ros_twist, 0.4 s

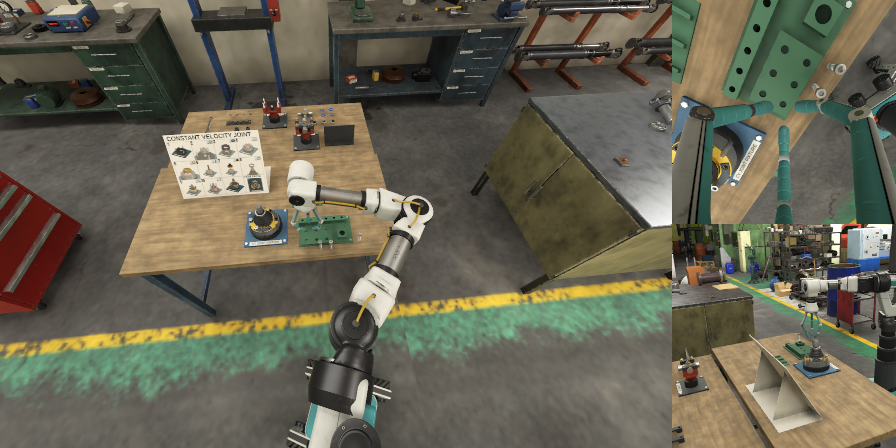R 294 -605 117, 1 0 -100, -31 95 -1, 32, tips 0 -22 199, 19 11 199, -19 11 199. Base. Head -76 56. Camera 48 -81 985, 13 -54 -83, -97 -24 0

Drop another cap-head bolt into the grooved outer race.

twist: {linear: {x: -0.081, y: 0.041, z: -0.058}, angular: {x: 0.00, y: -0.01, z: -0.19}}
gripper: {position: 0.032}
thumb: {thumb_x: 0.000, thumb_y: 0.000, thumb_z: 0.000}
index: {index_x: 0.000, index_y: 0.000, index_z: 0.000}
middle: {middle_x: 0.000, middle_y: 0.000, middle_z: 0.000}
cmd_vel: {linear: {x: 0.000, y: 0.000}, angular: {z: 0.000}}
head: {pan: 0.00, tilt: 0.00}
